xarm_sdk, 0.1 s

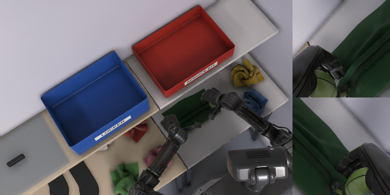R 473 -176 19, 0 -1 -100, 98 20 0, 16, tips 15 31 124, 21 62 125, 4 62 125, -13 63 122, -27 64 110. L 475 31 19, -1 1 -100, -98 21 1, 16, tips 15 -31 124, 21 -62 125, 4 -62 125, -13 -63 122, -27 -64 109. Base. Camera -57 321 1932, 36 -13 -92, -55 -83 -10
right.set_servo_cartesian([473.2, -176.3, 18.5, 179.9, 0.3, 101.4])
right.set_gripper_position(142)
right.move_thumb(15.4, 31.2, 124.1)
right.move_index(21.2, 62.1, 125.2)
right.move_middle(3.8, 62.2, 125.2)
right.move_ring(-12.8, 62.7, 121.9)
right.move_little(-27.4, 64.4, 109.6)
left.set_servo_cartesian([474.9, 30.6, 19.0, 179.3, 0.4, -101.9])
left.set_gripper_position(142)
left.move_thumb(14.9, -31.1, 124.3)
left.move_index(21.1, -62.2, 125.2)
left.move_middle(4.1, -62.2, 125.3)
left.move_ring(-12.8, -62.6, 121.8)
left.move_little(-27.1, -64.1, 108.9)
base.move(0.0, 0.0, 0.0)

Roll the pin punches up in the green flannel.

right.set_servo_cartesian([473.1, -176.5, 19.9, 179.9, 0.3, 101.4])
right.move_thumb(15.2, 30.5, 124.5)
right.move_index(21.1, 62.8, 125.2)
right.move_middle(4.1, 62.5, 125.1)
right.move_ring(-12.8, 62.8, 121.9)
right.move_little(-27.3, 64.4, 109.5)
left.set_servo_cartesian([475.0, 30.4, 20.0, 179.3, 0.4, -101.9])
left.set_gripper_position(141)
left.move_thumb(14.9, -31.0, 124.2)
left.move_index(20.8, -62.4, 125.3)
left.move_middle(4.4, -62.9, 125.5)
left.move_little(-27.0, -64.2, 108.8)
base.move(0.1, -0.1, 0.0)
